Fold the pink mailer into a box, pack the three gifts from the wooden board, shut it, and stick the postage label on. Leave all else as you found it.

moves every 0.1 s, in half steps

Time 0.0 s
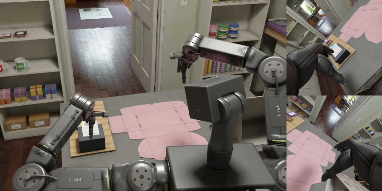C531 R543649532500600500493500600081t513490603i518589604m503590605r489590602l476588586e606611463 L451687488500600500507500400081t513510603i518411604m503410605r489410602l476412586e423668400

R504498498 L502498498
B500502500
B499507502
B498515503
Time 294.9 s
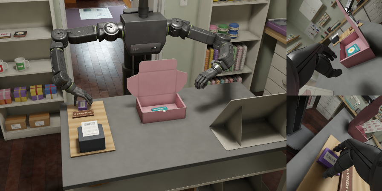C531 R415739615502600500598498518072t513496605i517579607m504582605r490582602l477582589e379663672 L581706609470594484583534544036t512485604i518437605m503436606r489436602l477434592e626675697

R500510502i500504498m500499500
hold
Rt500507501i500505499m500498500
Rt500517501i501500500m500496500
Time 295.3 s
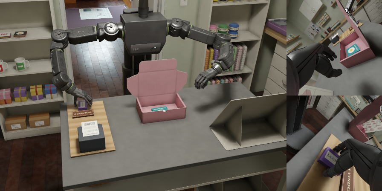C531 R415740615502600500598498518068t513500605i517581607m504581605r490582602l477582589e379663672 L581706609470594484583534544036t512485604i518437605m503436606r489436602l477434592e626675697

Rt500499500i501503498m500501500
Rt500497499i500499498m500499500r500497500l500499501
Rt500499499i500494499m500494500r500491500l500494502
Rt500509499i500490499m500488500r500487500l500489502
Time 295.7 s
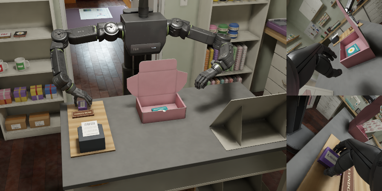C531 R415740615502600500598498518061t513503605i518577605m504576605r490576602l477578591e379663672 L581706609470594484583534544036t512485604i518437605m503436606r489436602l477434592e626675697

Rt500511500i500488500m500488500r500487500l500491502
Rt500511500i500488500m500489500r500489500l500493501
Rt500505500i500497500m500499500r500495500l500495500
Rt501517498i500494500m500498500r500499500
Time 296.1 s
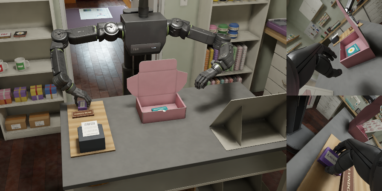C531 R415740615502600500598498518047t513508605i518568605m504568605r489567602l477567592e379663672 L581706609470594484583534544036t512485604i518437605m503436606r489436602l477434592e626675697

Rt501529494i500490499m500496499r500498500
Rt501531492i500487498m500493498r500497500
Rt501531492i499483497m500490498
Ri499482497m500489498l499498500
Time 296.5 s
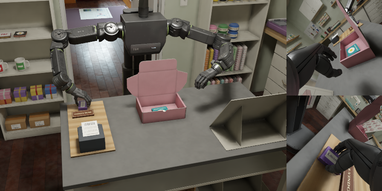C531 R415740615502600500598498518044t514512605i517569605m503569605r489568602l477566591e379663672 L581706609470594484583534544036t512485604i518437605m503436606r489436602l477434592e626675697

Rr501495499
Rt500530492i500482497
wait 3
R500490502
R500480502
R500458502
